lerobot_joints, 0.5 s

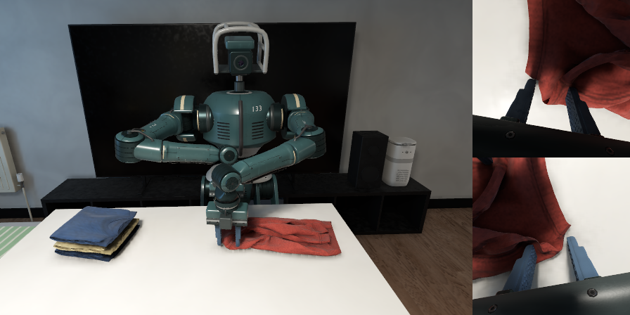R joints 86 26 -99 123 -111 86 -73, 357 -57 870, 21 -3 -98, -13 -99 0, 42. L joints 88 -1 -99 62 -83 84 56, 486 -52 869, -11 2 -99, 13 99 0, 42. Torso joints 363. Base. Camera 1196 -48 1373, -94 3 -33, 3 100 -1
{"right_j1.pos": 85.7, "right_j2.pos": 26.2, "right_j3.pos": -99.2, "right_j4.pos": 123.5, "right_j5.pos": -111.2, "right_j6.pos": 86.4, "right_j7.pos": -73.1, "right_grip.pos": 39, "left_j1.pos": 87.8, "left_j2.pos": -1.4, "left_j3.pos": -99.2, "left_j4.pos": 62.4, "left_j5.pos": -82.6, "left_j6.pos": 84.4, "left_j7.pos": 55.6, "left_grip.pos": 38, "t1.pos": 362.9, "forward.pos": 0.0, "left.pos": 0.0, "turn_left.pos": 0.0}

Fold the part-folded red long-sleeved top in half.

{"right_j1.pos": 85.4, "right_j2.pos": 25.6, "right_j3.pos": -99.4, "right_j4.pos": 122.8, "right_j5.pos": -111.6, "right_j6.pos": 86.2, "right_j7.pos": -73.0, "right_grip.pos": 26, "left_j1.pos": 87.6, "left_j2.pos": -0.9, "left_j3.pos": -99.4, "left_j4.pos": 62.8, "left_j5.pos": -82.8, "left_j6.pos": 84.1, "left_j7.pos": 55.8, "left_grip.pos": 27, "t1.pos": 362.8, "forward.pos": -0.2, "left.pos": 0.1, "turn_left.pos": 0.0}
